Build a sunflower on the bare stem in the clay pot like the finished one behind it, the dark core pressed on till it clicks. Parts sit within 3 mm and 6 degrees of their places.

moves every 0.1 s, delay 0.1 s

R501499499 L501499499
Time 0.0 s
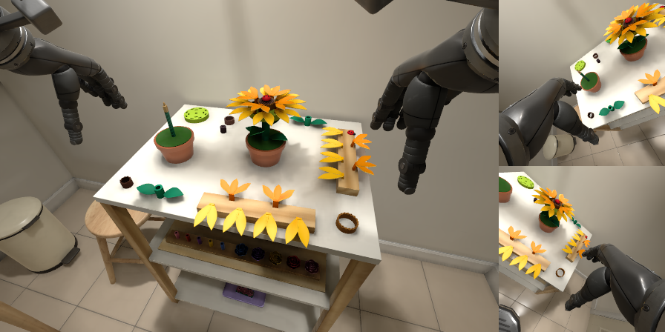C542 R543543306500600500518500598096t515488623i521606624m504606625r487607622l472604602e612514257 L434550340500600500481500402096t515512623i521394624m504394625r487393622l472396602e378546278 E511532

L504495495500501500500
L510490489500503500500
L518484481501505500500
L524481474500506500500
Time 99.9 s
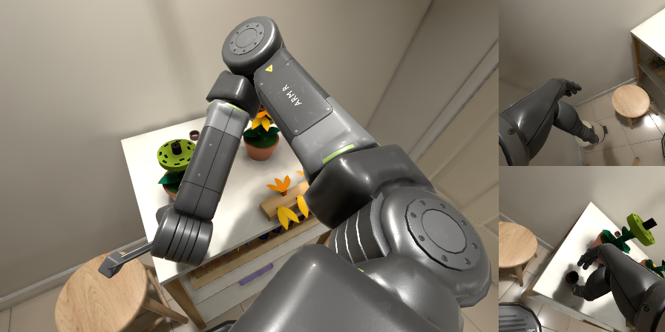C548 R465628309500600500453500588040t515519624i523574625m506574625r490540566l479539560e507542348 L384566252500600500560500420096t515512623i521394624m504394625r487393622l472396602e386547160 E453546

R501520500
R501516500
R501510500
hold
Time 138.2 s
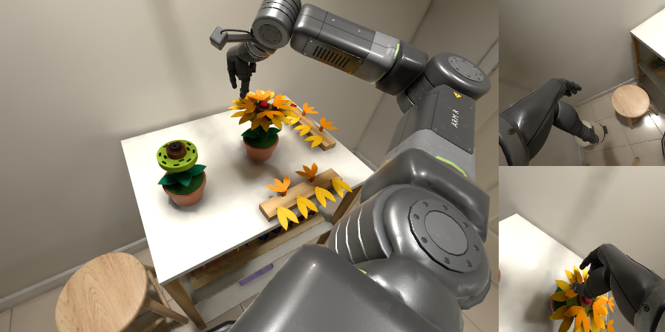C548 R500578390497600505453494588017t515524625i515569626m506543574r490540566l479539559e585549339 L384567252500600500560500420096t515512623i521394624m504394625r487393622l472396602e386547159 E453546

R547506530499500499500t500503499m500500498r500500498l500500499
R547508529t500501500i500499500m500501500r501500500l500499500
R547510527t500502500i500499500m500500499r500500499l500500499
R547513525499500499500m500500499r500500499l500500499e513506488
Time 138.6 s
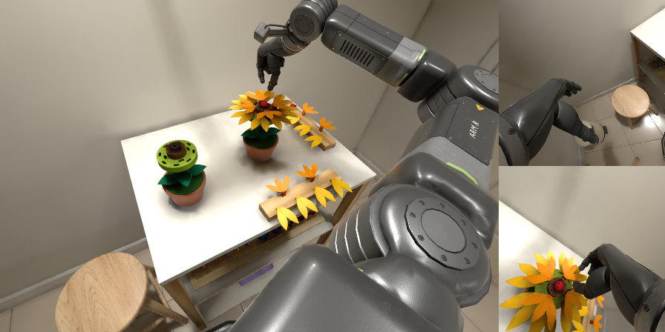C548 R519581403498600504453496588013t515526624i516566625m506543573r490540565l479539559e593551333 L384567252500600500560500420096t515512623i521394624m504394625r487393622l472396602e386547159 E453546

R547516523t500501500i499500500m500500501r500500501l500500501e511507490
R547520521e511506490
R545523518t500499500e510503490
R544529515499501499500e508504491 Le501499500
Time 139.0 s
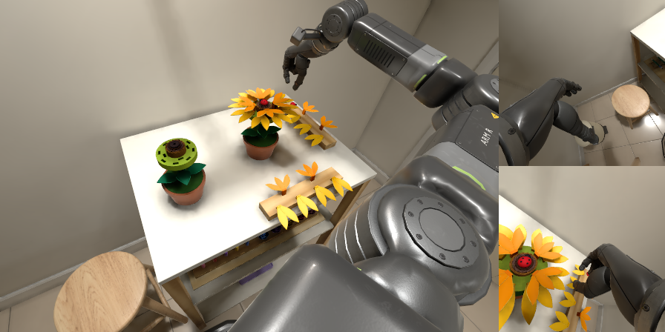C548 R539586412498600502452497588012t515527624i515566625m506543574r490540566l479539559e598552328 L385565251500600500560500420096t515512623i521394624m504394625r487393622l472396602e386547159 E453546

R541534513
R536539511
R530543508499500499500
R522542504
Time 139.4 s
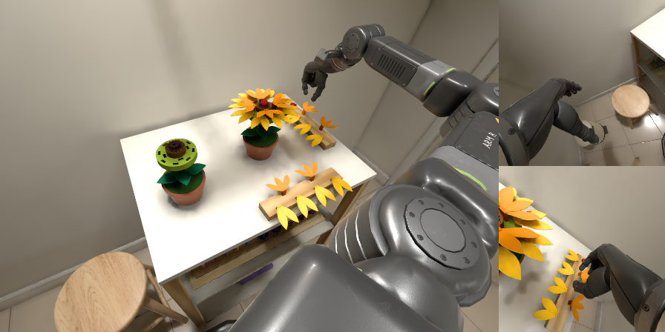C548 R556600418499600501453498588013t515527624i515567625m506543574r490540566l479539560e600553326 L384566252500600500560500420096t515512623i521394624m504394625r487393622l472396602e385547159 E453546

R514538502
R507532501
R503524501
R501519500
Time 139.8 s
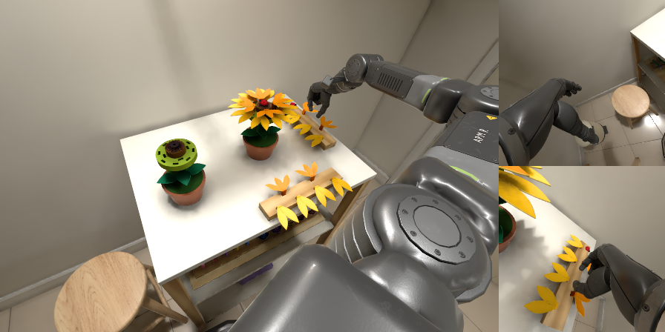C548 R563617419499600500453499588013t515527624i515567625m506543574r490540566l479539560e599553326 L384565251500600500560500420096t515512623i521394624m504394625r487393622l472396602e385547159 E453546

R500514500
R500508499
R499502499
hold
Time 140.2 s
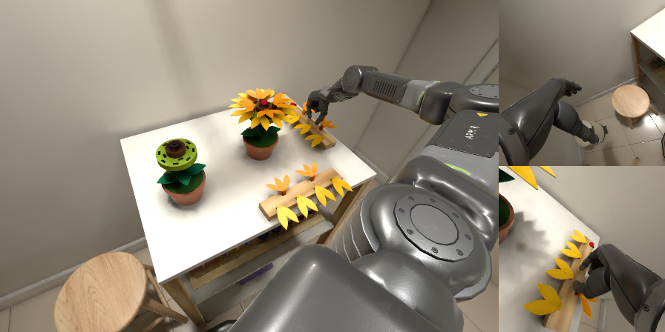C548 R564623420500600500453499588013t515527624i515567625m506543574r490540566l479539560e598553328 L384566251500600500560500420096t515512623i521394624m504394625r487393622l472396602e385547159 E453546

hold
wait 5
R498498499
R497498499
hold
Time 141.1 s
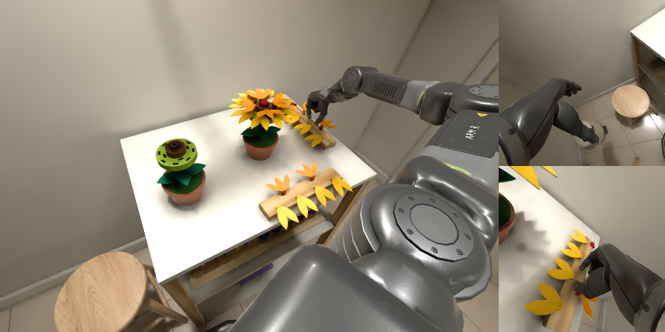C548 R563623419500600501453499588013t515527624i515567625m506543574r490540566l479539560e598553328 L384566252500600500560500420096t515512623i521394624m504394625r487393622l472396602e385547159 E453546

hold
hold
R498506501
R497513502
R497515502
